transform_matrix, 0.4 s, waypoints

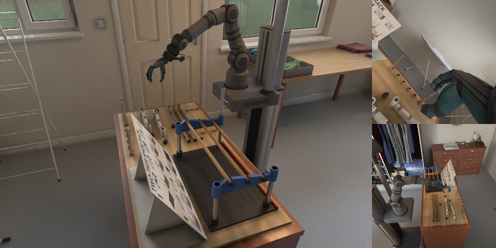R 569 111 287, 18 3 -98, 98 11 18, 39, tips 12 13 104, 20 65 106, 5 65 105. Base. Camera 749 1230 704, -24 -82 -51, -96 29 -2
matrix: -0.113 0.978 0.177 0.569 0.994 0.109 0.032 0.111 0.012 0.179 -0.984 0.287; gripper: 0.039; thumb: 0.012 0.013 0.104; index: 0.020 0.065 0.106; middle: 0.005 0.065 0.105
base: 0.000 0.000 0.000

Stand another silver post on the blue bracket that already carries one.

matrix: -0.045 0.979 0.201 0.698 0.999 0.044 0.011 0.014 0.002 0.201 -0.980 0.235
